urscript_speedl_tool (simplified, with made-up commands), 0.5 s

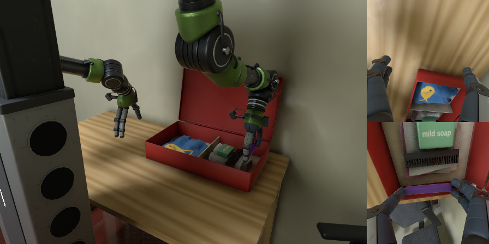R 238 422 773, 5 100 8, 49 -9 86, 90, tips 0 -54 145, 12 53 146, -12 53 146. L -202 405 926, 4 100 6, 32 -7 94, 126, tips 0 80 143, 12 -79 143, -12 -80 143. Base. Camera 527, 1 39 92, 100 -2 0

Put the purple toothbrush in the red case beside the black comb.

right: speedl(in_tool([0.040, 0.003, 0.029, 0.06, 0.01, 0.02]), a=5)
right: rq_move(103)
right: set_thumb([0.000, 0.000, 0.000])
right: set_index([0.000, 0.000, 0.000])
right: set_middle([0.000, 0.000, 0.000])
left: speedl(in_tool([0.000, 0.000, 0.000, 0.00, 0.00, 0.00]), a=5)
left: rq_move(1)
left: set_thumb([0.000, 0.000, 0.000])
left: set_index([0.000, 0.000, 0.000])
left: set_middle([0.000, 0.000, 0.000])
set_base([0.000, 0.000, 0.000])
